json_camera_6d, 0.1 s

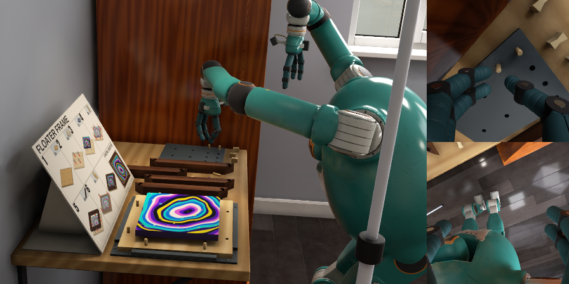R 253 -203 1799, -5 93 37, 40 -32 86, 113, tips 0 -65 145, 12 64 147, -12 65 146. L -18 -16 1903, -5 93 37, 63 32 -71, 15, tips 0 17 146, 12 -16 146, -12 -15 147. Base. Camera 736, 5 -93 -36
{"right": {"position": [0.253, -0.203, 1.799], "rotation": [-0.913, -0.194, 0.359, 0.405, -0.315, 0.858], "gripper": 0.113, "thumb": [0.000, -0.065, 0.145], "index": [0.012, 0.064, 0.147], "middle": [-0.012, 0.065, 0.146]}, "left": {"position": [-0.018, -0.016, 1.903], "rotation": [0.775, -0.193, 0.602, 0.630, 0.317, -0.709], "gripper": 0.015, "thumb": [0.000, 0.017, 0.146], "index": [0.012, -0.016, 0.146], "middle": [-0.012, -0.015, 0.147]}, "base": [0.000, 0.000, 0.000]}

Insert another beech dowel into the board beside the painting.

{"right": {"position": [0.253, -0.203, 1.799], "rotation": [-0.913, -0.193, 0.359, 0.405, -0.315, 0.858], "gripper": 0.112, "thumb": [0.000, -0.065, 0.145], "index": [0.012, 0.064, 0.147], "middle": [-0.012, 0.065, 0.146]}, "left": {"position": [-0.018, -0.006, 1.906], "rotation": [0.774, -0.193, 0.603, 0.630, 0.317, -0.709], "gripper": 0.015, "thumb": [0.000, 0.017, 0.145], "index": [0.012, -0.015, 0.146], "middle": [-0.012, -0.015, 0.147]}, "base": [0.000, 0.000, 0.000]}
